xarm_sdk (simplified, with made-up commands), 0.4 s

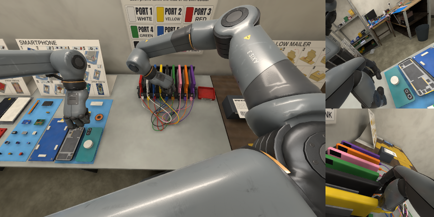R 537 -175 93, 12 -16 -98, -57 -82 6, 15, tips 16 31 124, 25 62 125, 6 63 124, -13 40 67. L 434 215 146, 2 9 -100, 98 -22 0, 8, tips 18 -29 108, 25 -63 109, 6 -44 75, -13 -40 66. Base. Head -17 56. Camera 119 -21 578, 53 -17 -83, -30 -95 0
right.set_servo_cartesian([536.6, -175.1, 93.1, 176.3, -10.5, -33.9])
right.set_gripper_position(135)
right.move_thumb(16.4, 30.8, 123.7)
right.move_index(24.9, 62.4, 124.6)
right.move_middle(5.6, 62.9, 124.2)
right.move_ring(-13.1, 40.3, 66.5)
left.set_servo_cartesian([434.2, 215.3, 146.2, -179.9, -5.1, 77.2])
left.set_gripper_position(75)
left.move_thumb(17.6, -28.6, 108.0)
left.move_index(25.4, -63.2, 108.8)
left.move_middle(5.6, -44.0, 74.7)
left.move_ring(-13.1, -40.0, 66.3)
base.move(0.0, 0.0, 0.0)
head.move(-17.4, 56.4)

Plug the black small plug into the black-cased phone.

right.set_servo_cartesian([498.8, -185.3, 142.6, 177.1, -10.4, -41.8])
right.set_gripper_position(150)
right.move_thumb(17.1, 30.4, 123.7)
right.move_index(24.6, 62.3, 124.5)
right.move_middle(5.6, 63.9, 124.7)
right.move_ring(-13.4, 40.2, 66.3)
left.set_servo_cartesian([433.5, 215.3, 146.6, -179.9, -5.1, 77.2])
left.set_gripper_position(70)
left.move_thumb(17.5, -28.8, 107.9)
left.move_index(25.0, -62.4, 108.7)
left.move_middle(5.6, -43.3, 74.6)
left.move_ring(-13.3, -40.4, 66.0)
